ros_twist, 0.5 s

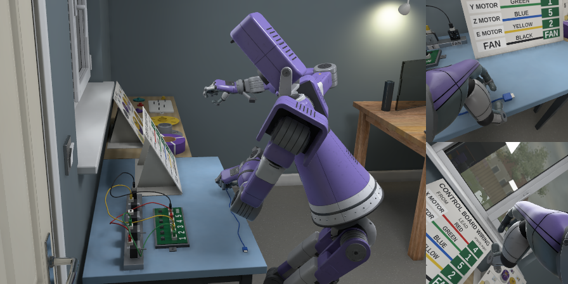R 467 -424 335, 71 -7 -70, 65 44 62, 14, tips 17 27 106, 17 67 108, 7 43 74, -10 40 66. L 330 -240 22, 16 -48 -86, -95 -32 0, 14, tips 17 -26 107, 17 -67 108, 6 -43 74, -10 -41 66. Base. Camera 0 1576 843, 20 -92 -32, -97 -22 3

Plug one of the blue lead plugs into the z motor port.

right_twist: {linear: {x: 0.000, y: 0.000, z: 0.000}, angular: {x: 0.00, y: 0.00, z: 0.00}}
right_gripper: {position: 0.014}
right_thumb: {thumb_x: 0.000, thumb_y: 0.000, thumb_z: 0.000}
right_index: {index_x: 0.000, index_y: 0.000, index_z: 0.000}
right_middle: {middle_x: 0.000, middle_y: 0.000, middle_z: 0.000}
right_ring: {ring_x: 0.000, ring_y: 0.000, ring_z: 0.000}
left_twist: {linear: {x: 0.022, y: -0.037, z: -0.035}, angular: {x: 0.00, y: 0.00, z: 0.02}}
left_gripper: {position: 0.013}
left_thumb: {thumb_x: 0.000, thumb_y: 0.000, thumb_z: 0.000}
left_index: {index_x: 0.000, index_y: 0.000, index_z: 0.000}
left_middle: {middle_x: 0.000, middle_y: 0.000, middle_z: 0.000}
left_ring: {ring_x: 0.000, ring_y: 0.000, ring_z: 0.000}
cmd_vel: {linear: {x: 0.000, y: 0.000}, angular: {z: 0.000}}
